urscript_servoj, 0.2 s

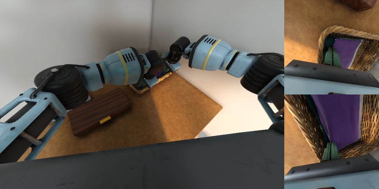R joints 106 32 -90 71 -104 65 -78, 669 -215 35, 28 9 -96, 83 47 29, 2. L joints 107 -8 -95 61 66 -85 12, 571 -63 35, 24 15 -96, 83 49 28, 2. Torso joints 396. Base. Head -7 56. Camera 189 -8 507, 55 -7 -83, -12 -99 0
servoj([1.8522, 0.5569, -1.5758, 1.2312, -1.8095, 1.1356, -1.3610]) # right
rq_move(250) # right
servoj([1.8654, -0.1314, -1.6612, 1.0579, 1.1580, -1.4819, 0.2019]) # left
rq_move(251) # left
set_torso([0.396])
set_base([0.000, 0.000, 0.0000])
set_head([-0.1188, 0.9789])

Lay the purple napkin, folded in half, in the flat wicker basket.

rq_move(209) # right
rq_move(209) # left
set_base([0.000, 0.000, 0.0001])
